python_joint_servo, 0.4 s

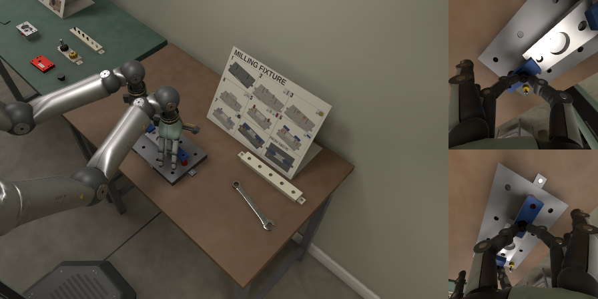R joints 36 -8 -21 61 43 -100 127, 630 -95 91, 0 1 -100, -84 -53 0, 12, tips 0 -16 144, 23 84 143, 0 13 146, -23 82 143. L joints 33 -10 -12 64 -8 -99 68, 631 66 91, 0 0 -100, -71 -70 0, 13, tips 0 17 145, 23 -87 141, 0 -14 146, -23 -85 142. Torso joints 935. Base. Camera 182 -778 1158, 42 42 -81, 70 -71 0
right.servo_j([0.625, -0.141, -0.373, 1.065, 0.756, -1.740, 2.212])
right.gripper.move(0.012)
right.move_thumb(0.000, -0.016, 0.144)
right.move_index(0.023, 0.084, 0.143)
right.move_middle(0.000, 0.013, 0.146)
right.move_ring(-0.023, 0.082, 0.143)
left.servo_j([0.583, -0.168, -0.207, 1.119, -0.140, -1.721, 1.182])
left.gripper.move(0.013)
left.move_thumb(0.000, 0.017, 0.145)
left.move_index(0.023, -0.087, 0.141)
left.move_middle(0.000, -0.014, 0.146)
left.move_ring(-0.023, -0.085, 0.142)
torso.move(0.935)
base.move(0.000, 0.000, 0.000)

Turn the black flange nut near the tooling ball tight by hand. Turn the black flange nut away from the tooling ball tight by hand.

right.servo_j([0.672, -0.167, -0.397, 0.974, 0.994, -1.725, 2.628])
right.gripper.move(0.009)
right.move_thumb(0.000, -0.017, 0.144)
right.move_index(0.023, 0.083, 0.143)
right.move_middle(0.000, 0.012, 0.146)
left.servo_j([0.606, -0.175, -0.137, 1.080, -0.422, -1.719, 0.783])
left.gripper.move(0.000)
left.move_thumb(0.000, 0.017, 0.144)
left.move_middle(0.000, -0.013, 0.146)
left.move_ring(-0.023, -0.084, 0.142)
